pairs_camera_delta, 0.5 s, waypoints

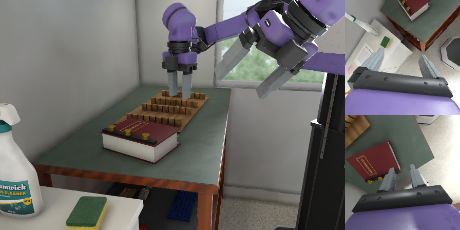R 22 -66 844, 2 94 34, 76 21 -61, 40. L 131 -63 514, -52 60 61, 85 30 44, 94. Base. Camera 436, -1 -94 -34

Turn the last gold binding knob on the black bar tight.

done
